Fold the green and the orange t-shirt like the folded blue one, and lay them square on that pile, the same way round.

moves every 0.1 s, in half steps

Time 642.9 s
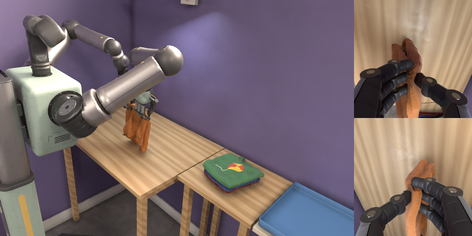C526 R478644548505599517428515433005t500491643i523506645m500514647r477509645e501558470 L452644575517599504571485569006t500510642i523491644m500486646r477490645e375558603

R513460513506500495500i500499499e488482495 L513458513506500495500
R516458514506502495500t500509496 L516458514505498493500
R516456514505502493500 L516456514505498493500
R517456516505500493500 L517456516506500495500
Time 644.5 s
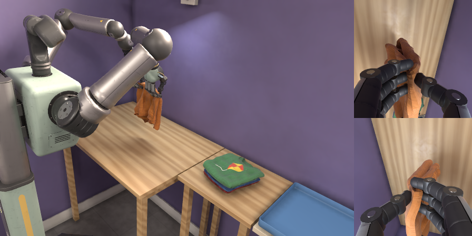C526 R489619559517595527429531437005t500491643i523505644m500514647r477509645e492545467 L464619586528595515568469567006t500510642i523491644m500486646r477490645e372545594

hold
hold
L497498499
hold
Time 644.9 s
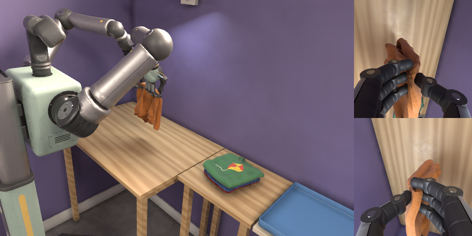C526 R489619559517595528429531437005t500491643i523505644m500514647r477509645e492545467 L464619586528595515568469567006t500510642i523491644m500486646r477490645e372545594

hold
hold
hold
hold
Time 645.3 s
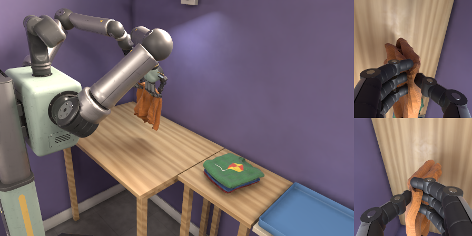C526 R489619559517595528429531437005t500491643i523505644m500514647r477509645e492545467 L464619586528595515568469567006t500510642i523491644m500486646r477490645e372545594

hold
hold
hold
hold
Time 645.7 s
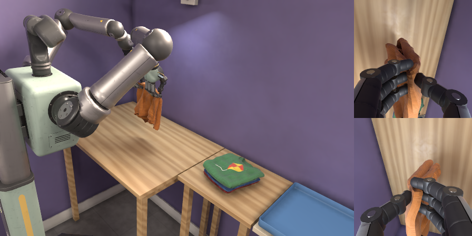C526 R489619559517595528429531437005t500491643i523505644m500514647r477509645e492545467 L464619586528595515568469567006t500510642i523491644m500486646r477490645e372545594

hold
hold
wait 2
B499495499
B496484497
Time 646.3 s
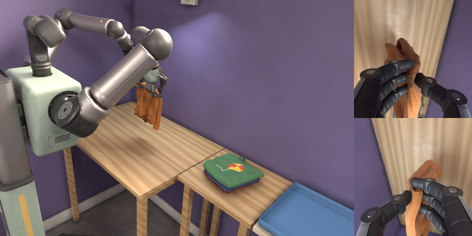C526 R489619559517595527429531437005t500491643i523505644m500514647r477509645e492545466 L464620586528595515568470567006t500510642i523491644m500486646r477490645e372545594

B493470495
B490458493
B487448490
B486443489
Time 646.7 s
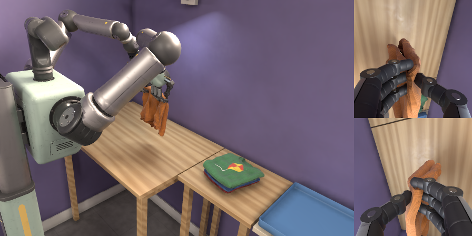C526 R500619542518595527428531438005t500491643i523505644m500514647r477509645e500545449 L475619569528595514569470566006t500510642i523491644m500486646r477490645e383545579

R497498499 B486439489
B486441490
B487447491
B489455491
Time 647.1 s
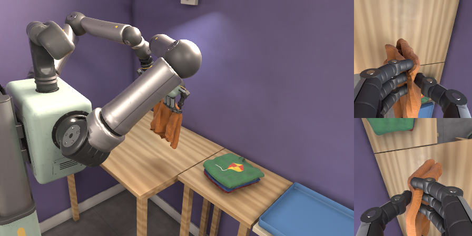C526 R515619514518595527426531441005t500491643i523505644m500514647r477509645e512545423 L491619542529595514571469563006t500510642i523491644m500486646r477490645e399545556

B492465493
B494477496
B498489498
B501492497
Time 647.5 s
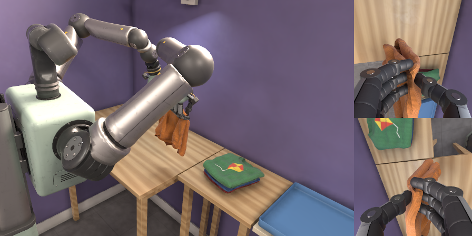C526 R521619502518595527425531442005t500491643i523505644m500514647r477509645e517545411 L498619531529595513572469562006t500510642i523491644m500486646r477490645e406546546

B504482494
B506466489
B509453485
B510444482
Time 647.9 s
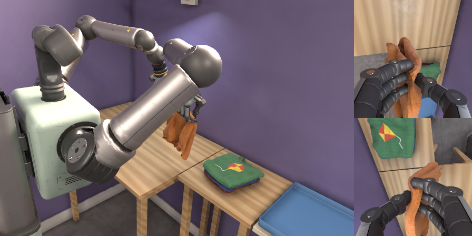C526 R532619493520595525424531444005t500491643i523505644m500514647r477509645e526545399 L509620522530595511574469560006t500510642i523491644m500486646r477490645e419545537

B510441481
B509444482
B508453485
B507464488
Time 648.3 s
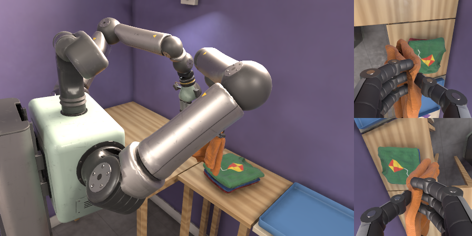C526 R555620467520595525420531448005t500491643i523505644m500514647r477509645e542545377 L534619498530595511577470556006t500510642i523491644m500486646r477490645e443545520

B504477492
hold
hold
hold
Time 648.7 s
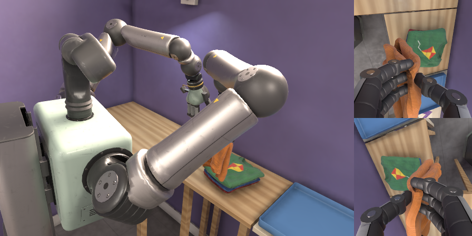C526 R559619462521595525420531449005t500491643i523505644m500514647r477509645e546545371 L539619493530595510578469555006t500510642i523491644m500486646r477490645e448545516

hold
hold
hold
hold
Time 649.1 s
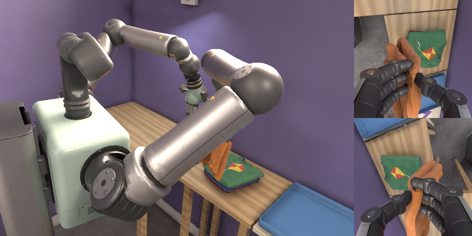C526 R559619462521595524420531449005t500491643i523505644m500514647r477509645e546545371 L538619493530595510578469555006t500510642i523491644m500486646r477490645e448545516

hold
hold
hold
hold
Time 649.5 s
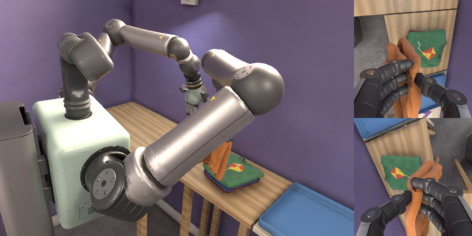C526 R559619463521595524420531449005t500491643i523505644m500514647r477509645e546545371 L538619493530595510578469555006t500510642i523491644m500486646r477490645e448545516

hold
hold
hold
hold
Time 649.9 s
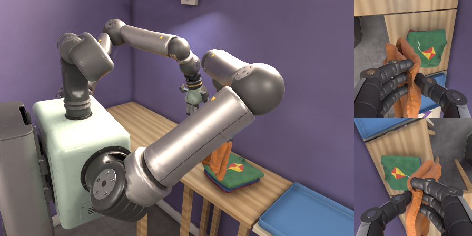C526 R559619462521595524420531449005t500491643i523505644m500514647r477509645e546545371 L538619493530595510578469555006t500510642i523491644m500486646r477490645e448545516

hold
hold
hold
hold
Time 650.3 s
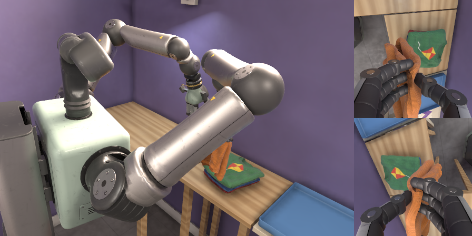C526 R559619462521595524420531449005t500491643i523505644m500514647r477509645e546545371 L538619493530595510578469555006t500510642i523491644m500486646r477490645e448545516

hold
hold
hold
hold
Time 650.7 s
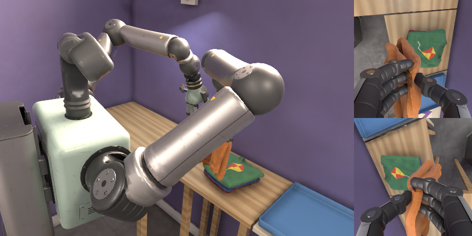C526 R559619463521595524420531449005t500491643i523505644m500514647r477509645e546545371 L538619493530595510578469555006t500510642i523491644m500486646r477490645e448545516

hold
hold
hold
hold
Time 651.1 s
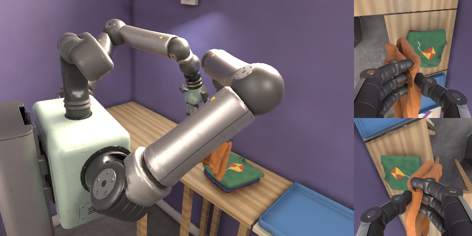C526 R559619462521595524420531449005t500491643i523505644m500514647r477509645e546545371 L538619493530595510578469555006t500510642i523491644m500486646r477490645e448545516

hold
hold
R503498501 L503498501
R509500504 L507500505
